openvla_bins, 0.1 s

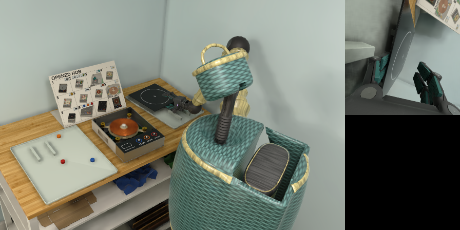R -36 -97 2209, -73 -21 65, -10 -91 -41, 70. Base. Camera 1233, 10 -82 -57

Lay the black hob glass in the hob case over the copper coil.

128 128 128 129 128 129 132 128 128 128
